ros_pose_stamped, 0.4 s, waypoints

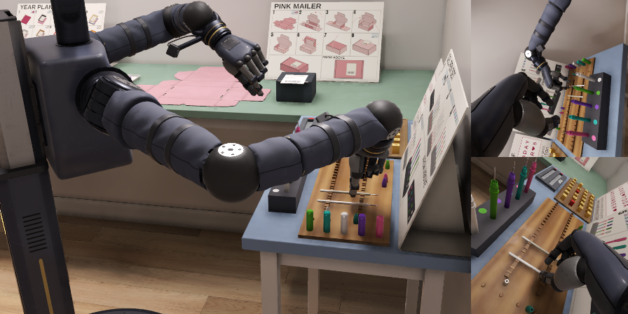R 499 -420 57, -11 10 -99, 61 79 1, 4, tips 15 33 125, 16 61 125, 6 44 74, -10 40 66, -21 39 59. L 401 -182 227, 43 -22 -87, 3 97 -23, 9, tips 15 -30 124, 15 -63 125, 6 -44 74, -10 -40 66, -21 -39 60. Base. Camera -205 -1308 615, 40 83 -39, 89 -45 -5
right_pose: {position: {x: 0.4988, y: -0.4200, z: 0.0573}, orientation: {x: -0.319, y: -0.945, z: -0.028, w: 0.069}}
right_gripper: {position: 0.0043}
right_thumb: {thumb_x: 0.0151, thumb_y: 0.0328, thumb_z: 0.1247}
right_index: {index_x: 0.0155, index_y: 0.0605, index_z: 0.1253}
right_middle: {middle_x: 0.0058, middle_y: 0.0436, middle_z: 0.0739}
right_ring: {ring_x: -0.0098, ring_y: 0.0399, ring_z: 0.0660}
right_little: {little_x: -0.0209, little_y: 0.0388, little_z: 0.0592}
left_pose: {position: {x: 0.4007, y: -0.1819, z: 0.2273}, orientation: {x: -0.010, y: 0.968, z: -0.118, w: 0.221}}
left_gripper: {position: 0.0090}
left_thumb: {thumb_x: 0.0148, thumb_y: -0.0297, thumb_z: 0.1245}
left_index: {index_x: 0.0154, index_y: -0.0633, index_z: 0.1251}
left_middle: {middle_x: 0.0063, middle_y: -0.0441, middle_z: 0.0744}
left_ring: {ring_x: -0.0098, ring_y: -0.0400, ring_z: 0.0659}
left_little: {little_x: -0.0214, little_y: -0.0390, little_z: 0.0598}
base: {forward: 0.0000, left: 0.0000, turn_left: 0.000}

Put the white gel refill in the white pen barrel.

right_pose: {position: {x: 0.5026, y: -0.4242, z: 0.0475}, orientation: {x: -0.354, y: -0.922, z: -0.057, w: 0.143}}
right_gripper: {position: 0.0042}
right_thumb: {thumb_x: 0.0152, thumb_y: 0.0333, thumb_z: 0.1243}
right_index: {index_x: 0.0149, index_y: 0.0610, index_z: 0.1258}
right_middle: {middle_x: 0.0062, middle_y: 0.0435, middle_z: 0.0736}
right_ring: {ring_x: -0.0099, ring_y: 0.0404, ring_z: 0.0655}
right_little: {little_x: -0.0213, little_y: 0.0392, little_z: 0.0587}
left_pose: {position: {x: 0.4005, y: -0.1818, z: 0.2273}, orientation: {x: -0.010, y: 0.968, z: -0.118, w: 0.221}}
left_thumb: {thumb_x: 0.0148, thumb_y: -0.0295, thumb_z: 0.1243}
left_index: {index_x: 0.0153, index_y: -0.0638, index_z: 0.1252}
left_middle: {middle_x: 0.0062, middle_y: -0.0440, middle_z: 0.0743}
left_ring: {ring_x: -0.0099, ring_y: -0.0401, ring_z: 0.0653}
left_little: {little_x: -0.0209, little_y: -0.0390, little_z: 0.0590}
